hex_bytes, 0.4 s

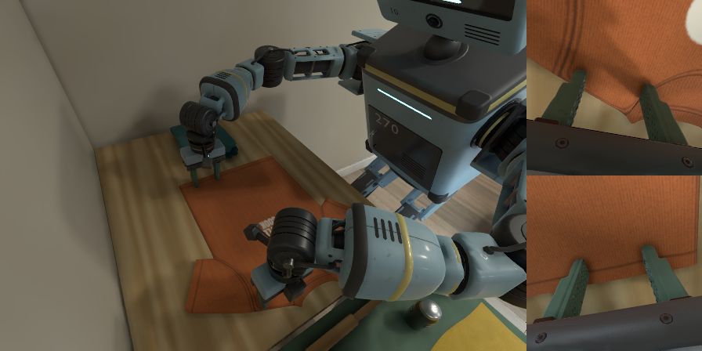R -131 521 529, 0 100 0, -85 0 -52, 56. L 70 519 203, 0 100 1, 85 -1 53, 56. Base. Camera 536, 5 68 73, 100 -8 0

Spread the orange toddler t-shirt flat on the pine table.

8018008047F58018007DC7FD80883E8008008007D3800800800
